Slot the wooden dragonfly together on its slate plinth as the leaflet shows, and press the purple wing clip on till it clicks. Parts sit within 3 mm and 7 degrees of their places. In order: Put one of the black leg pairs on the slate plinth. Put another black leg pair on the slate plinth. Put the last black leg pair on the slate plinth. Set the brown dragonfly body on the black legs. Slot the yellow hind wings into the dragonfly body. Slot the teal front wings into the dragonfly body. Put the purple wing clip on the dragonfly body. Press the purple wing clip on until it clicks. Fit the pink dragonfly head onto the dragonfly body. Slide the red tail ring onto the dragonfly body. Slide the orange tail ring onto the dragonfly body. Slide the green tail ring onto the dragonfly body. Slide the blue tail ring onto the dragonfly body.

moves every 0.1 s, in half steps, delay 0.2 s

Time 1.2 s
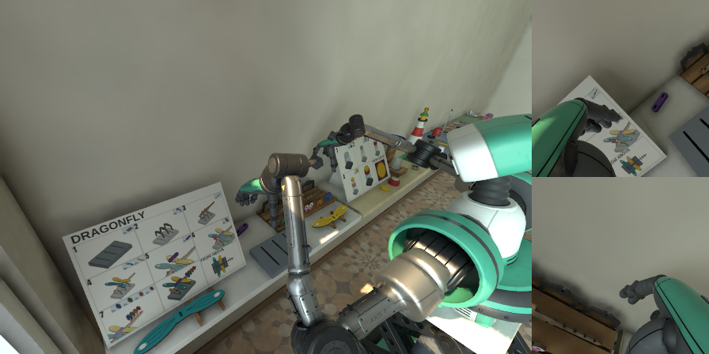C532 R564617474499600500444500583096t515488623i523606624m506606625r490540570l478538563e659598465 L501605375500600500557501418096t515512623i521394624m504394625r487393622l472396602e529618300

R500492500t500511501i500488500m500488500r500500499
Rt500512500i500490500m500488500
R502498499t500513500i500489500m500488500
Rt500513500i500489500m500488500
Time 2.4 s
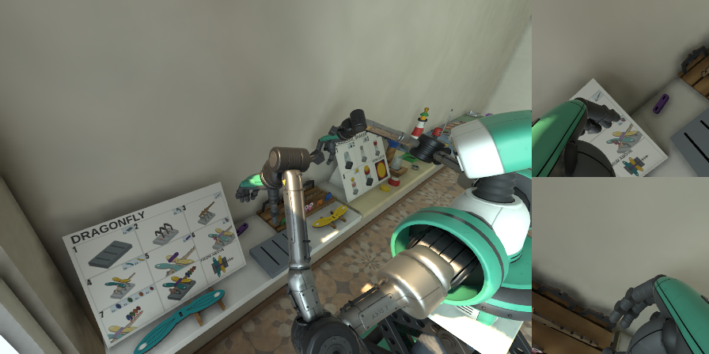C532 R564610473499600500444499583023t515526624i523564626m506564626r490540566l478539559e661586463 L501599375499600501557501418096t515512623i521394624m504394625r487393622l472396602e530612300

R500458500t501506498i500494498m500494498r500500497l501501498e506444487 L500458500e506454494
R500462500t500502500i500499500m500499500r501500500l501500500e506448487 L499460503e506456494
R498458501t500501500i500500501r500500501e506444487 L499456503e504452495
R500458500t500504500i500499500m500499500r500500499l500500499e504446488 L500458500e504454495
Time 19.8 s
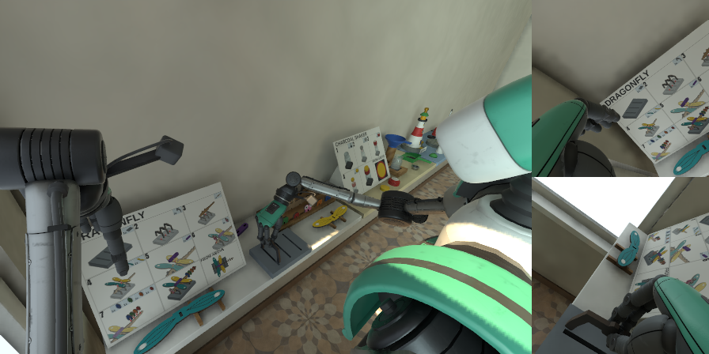C532 R509652394500599488424492435001t515539625i523556626m506555625r490543556l478542551e604614395 L442573315500600500564500423096t515512623i521394624m504394625r487393622l472396602e480584241

R500508500
R500508500
R499506502
R498504503501500503500
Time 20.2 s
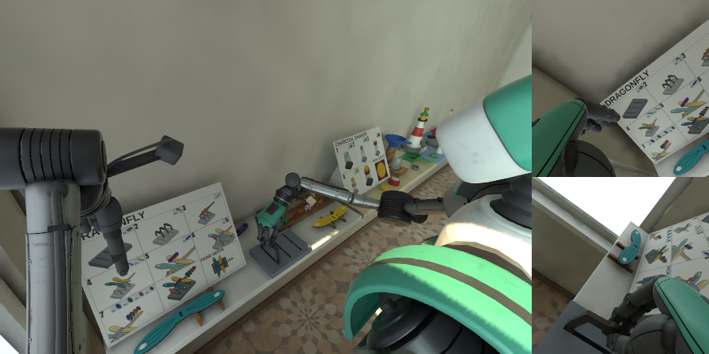C532 R509654394500599487425492435001t515539625i523556626m506555625r490543556l478542551e604614395 L442573315500600500564500423096t515512623i521394624m504394625r487393622l472396602e480584241

R500504500504500505500
R505506496508500507500
R506506494509500508500
R504504493509500508500
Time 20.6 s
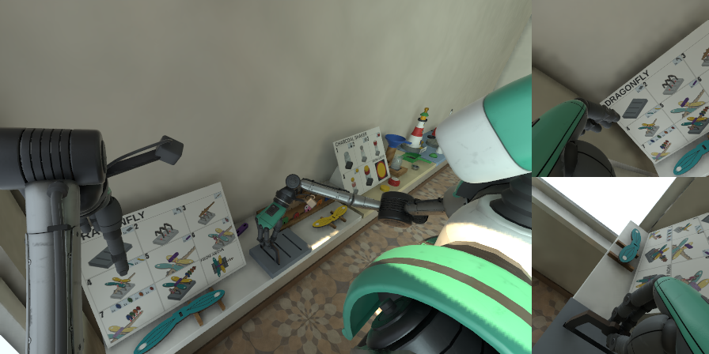C532 R509655395498599489425492434001t515539625i523556626m506555625r490543556l478542551e605614395 L442573315500600500564500423096t515512623i521394624m504394625r487393622l472396602e480584241

R503502495
hold
Rt500513495i499493497m500495498
hold
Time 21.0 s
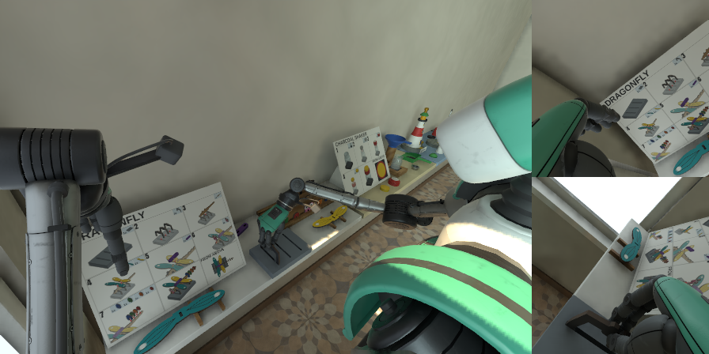C532 R509656394494600494425492434001t515539625i523555626m506555625r490543556l478542551e609616394 L442573315500600500564500423096t515512623i521394624m504394625r487393622l472396602e480584241

R500500500
R501504498
R501508498503500499500
R501510498
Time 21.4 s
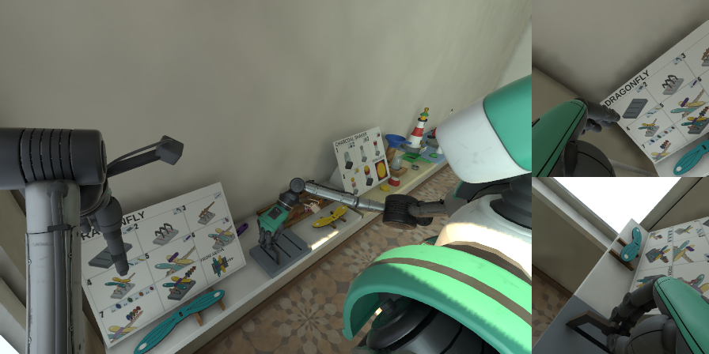C532 R509656394494600494425492434001t515539625i524555625m506555625r490543556l478542551e609616394 L442573315500600500564500423096t515512623i521394624m504394625r487393622l472396602e480584241

R500508500t500510497i499495498m500496498
Rt500503499i500498499m500499499
Rt500499500i500501500m500501500
Rt500499500i500501500
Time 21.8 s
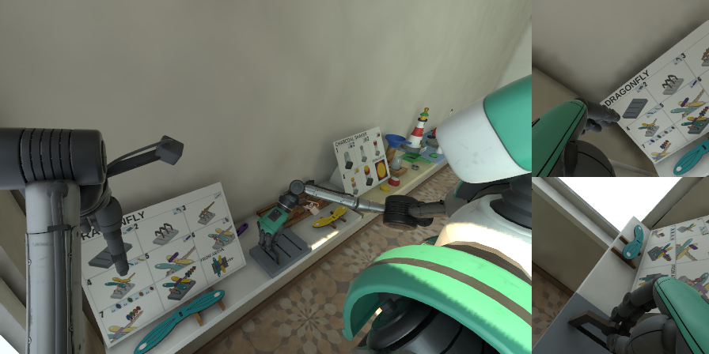C532 R509658394494600495425493434002t515538625i524555625m506555625r490543556l478542551e609617394 L442573315500600500564500423096t515512623i521394624m504394625r487393622l472396602e480584241

Rt500499500i500502500m500502500
Rt500498500i500503500m500503500
Rt500494499i500506500m500506500r500499501l500499501
Rr500499502
Rt500496500i500503500r500498506l500499504
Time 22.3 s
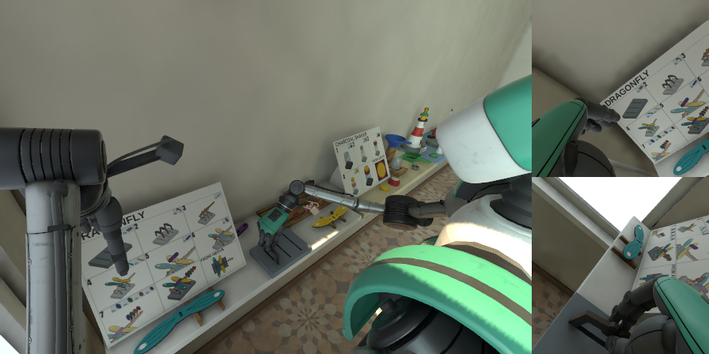C532 R509658394494600495425493434007t515536625i524558625m506558625r490543556l478542551e609617394 L442573315500600500564500423096t515512623i521394624m504394625r487393622l472396602e480584241

Rr500499504l501499504
Rr500497504l501499506
Rt500501500r500499505
R501496498l500499504
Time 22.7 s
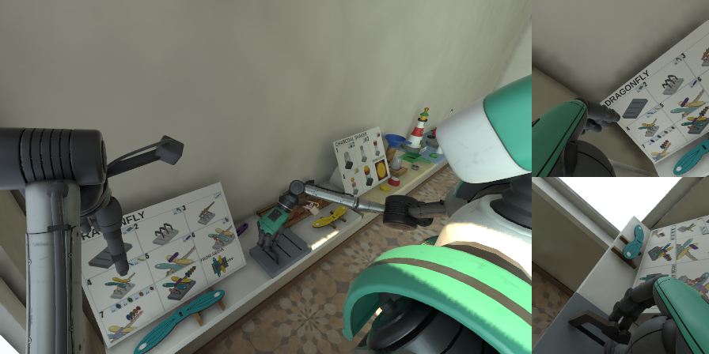C532 R509658394494600496425493434017t515531625i524562625m506562625r490541561l478540555e609617394 L442573315500600500564500423096t515512623i521394624m504394625r487393622l472396602e480584241

R501480498r500501503l500500502
R502466501499502502500t500502500i500498500m500499500
R504462512501508503500t500505499i499499500m500498499
R510466522500516504500t500501500i500499500m500499500
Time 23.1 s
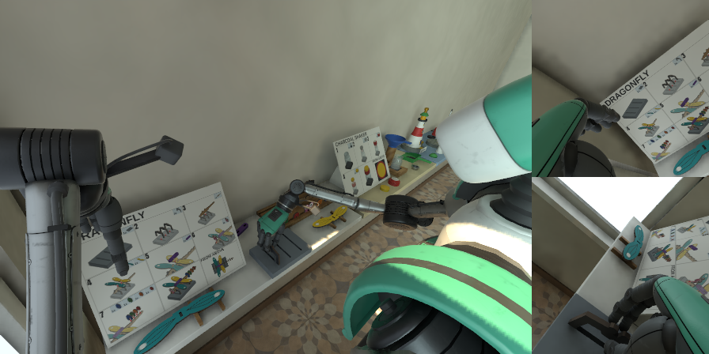C532 R509655394494600496425493434016t515531625i524562625m506562625r490540565l478539559e609616395 L442573315500600500564500423096t515512623i521394624m504394625r487393622l472396602e480584241

R517474541500524507500e538496514
R521482557501532510500
R525488567501536510500
R526492565501536510500
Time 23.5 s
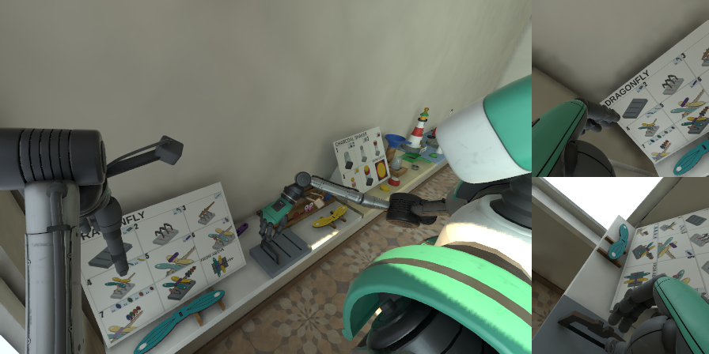C532 R512649400490599497417490445013t515533624i524561625m506561625r490540566l479539559e616616397 L442573315500600500564500423096t515512623i521394624m504394625r487393622l472396602e480584241

R526492565501536510500
R524494564501536510500
R525494567501536510500
R525496567501536510500
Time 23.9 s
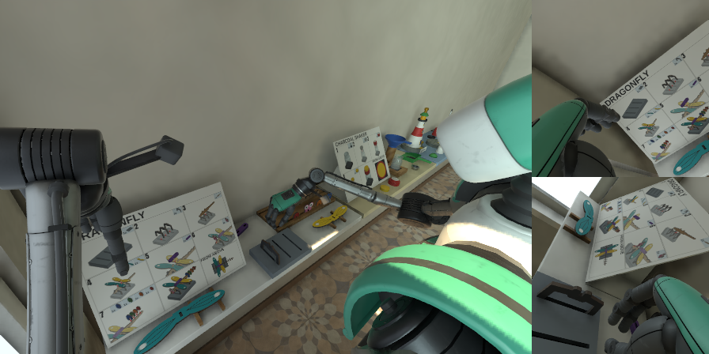C532 R517647414482598501407483469013t515533624i524561625m506561625r490540566l479539559e626617397 L442573315500600500564500423096t515512623i521394624m504394625r487393622l472396602e480584241

R523496566501536510500
R523496566501536510500
R525496567503536511500
R526498565503536511500
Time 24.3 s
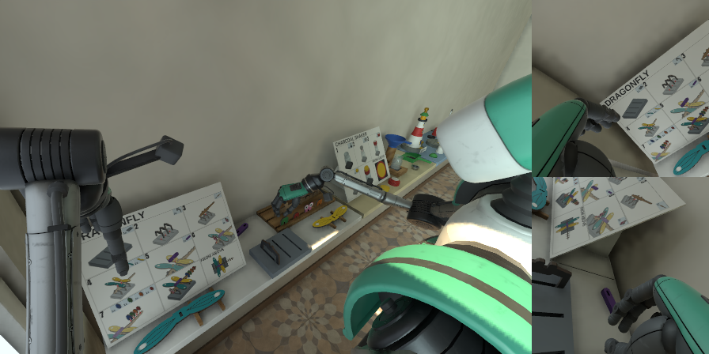C532 R521646429476597507403476494013t515533624i524561625m506561625r490540566l479539559e633618397 L442573315500600500564500423096t515512623i521394624m504394625r487393622l472396602e480584241

R524498564501538510500
R523498566501538510500
R523500566501536510500
R523498566503536511500
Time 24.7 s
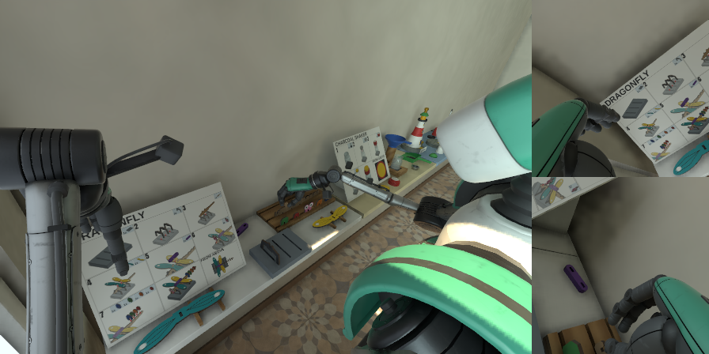C532 R527646443472595514407469520013t515533624i524561625m506561625r490540566l479539559e637619394 L442573315500600500564500423096t515512623i521394624m504394625r487393622l472396602e480584241

R523500566503536511500
R523500566501536510500
R523502566501538510500
R523502566502538508500
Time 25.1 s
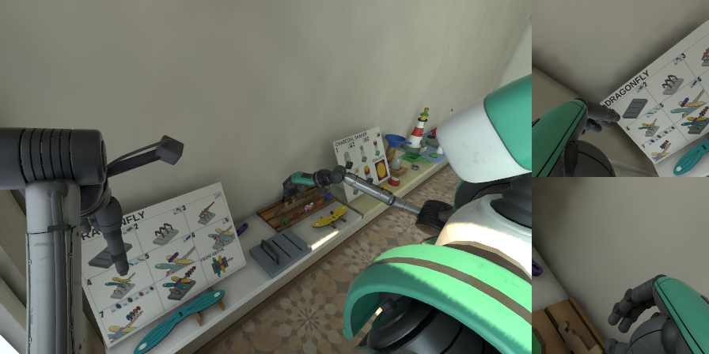C532 R531645457469592523418462543013t515533624i524561625m506561625r490540566l479539559e637622392 L442573315500600500564500423096t515512623i521394624m504394625r487393622l472396602e480584241

R523504563502536508500
R520504559502534508500
R516508547502528508500
R509506531501520505500
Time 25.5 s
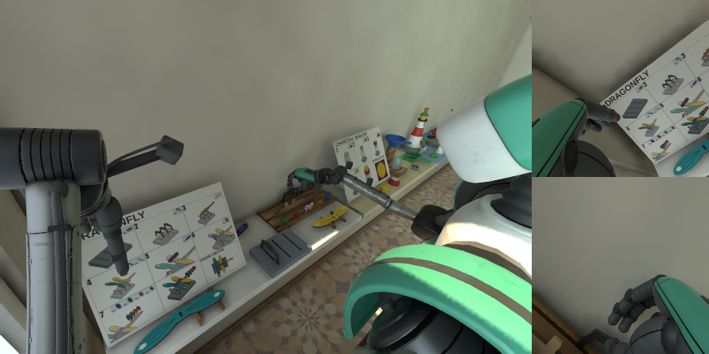C532 R536646471470590531435457562013t515533624i524561625m506561625r490540566l479539559e632625389 L442573315500600500564500423096t515512623i521394624m504394625r487393622l472396602e480584241

R504504516
hold
hold
hold
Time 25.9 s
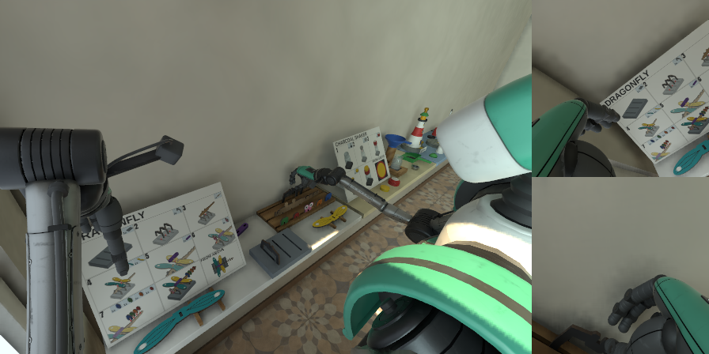C532 R538647477471589534444455569013t515533624i524561625m506561625r490540566l479539559e628626387 L442573315500600500564500423096t515512623i521394624m504394625r487393622l472396602e480584241

hold
R493510508502500501500
R487520518
R484528518
R490532513
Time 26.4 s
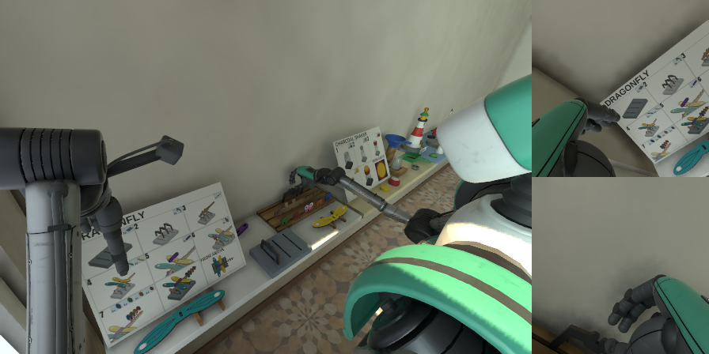C532 R537649478471589535444454569013t515533624i524561625m506561625r490540566l479539559e627625388 L442573315500600500564500423096t515512623i521394624m504394625r487393622l472396602e480584241

R496532507
R498534503
R498528503
R498526503498502496500t500503500i500498500m500498500
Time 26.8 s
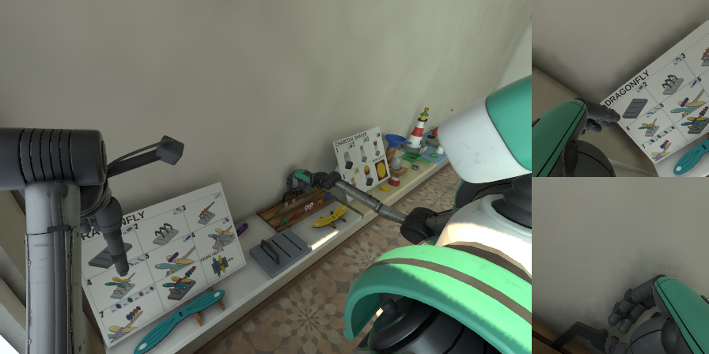C532 R536655480471589536444453569012t515533624i524561625m506559625r490540566l479539559e624625388 L442573314500600501564501423096t515512623i521394624m504394625r487393622l472396602e480584241

R501516503491502492500t500505500i500496500m500496500
R500508500482500487500i500495500
R503500499478500482500t500505500i499495500m500496500
R504500498478500482500t500500499i499495500m500502500
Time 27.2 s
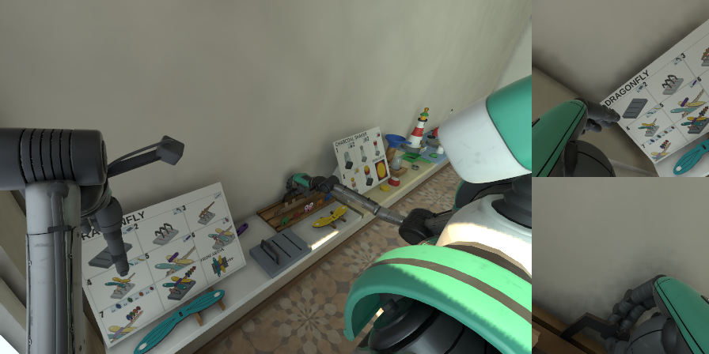C532 R536659480473591533443458571006t515536625i524559625m506556625r490540566l479539559e623624389 L442573315500600500564500423096t515512623i521394624m504394625r487393622l472396602e480584241

R503500499486500489500i500495500
Rt500503499i500497500m500499500
R501500503497500498500t500509498i499499499m500498500
Rt501512497i498497498m500496499r500500497l500500497
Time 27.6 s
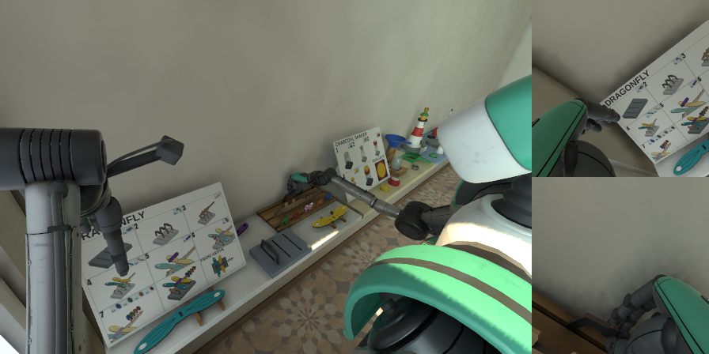C532 R536659479482596523440471574004t515535624i524554626m506555625r490540566l479539559e621622392 L442573315500600500564500423096t515512623i521394624m504394625r487393622l472396602e480584241

Rt501514496i499495497m499495497l501500497
R500498500m499494497r500500497
R502486497t501512496i499494498r500500497l501501498
R504470493500498500500l500500498
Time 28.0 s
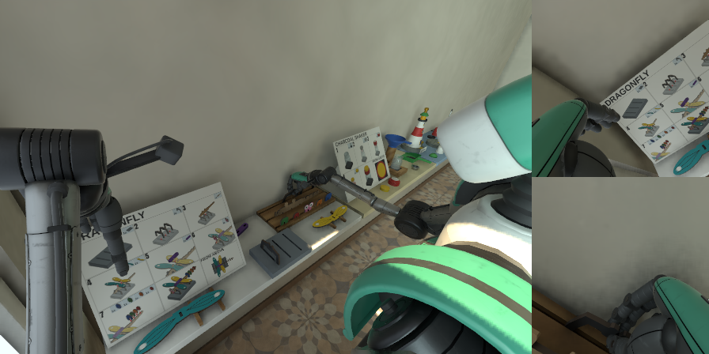C532 R537659479482596522440472575001t515538624i524555625m506555625r490540563l479539557e621621392 L442573315500600500564500423096t515512623i521394624m504394625r487393622l472396602e480584241

R505460489498492499500r500500497l500500498
R505458484499484497500r500500497l500500498
R500456472498476496500
R495456457496468495500r500501498l500501498
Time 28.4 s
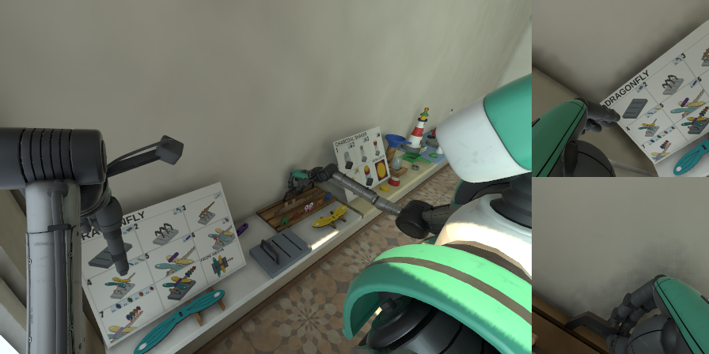C532 R537653478482596521437473573001t515538624i524555625m506555625r490540560l479540554e624621393 L442573315500600500564500423096t515512623i521394624m504394625r487393622l472396602e480584241

R490460447496462495500
R487470441496462495500
R484476437496462495500r499501499l500501499
R484480434496462495500
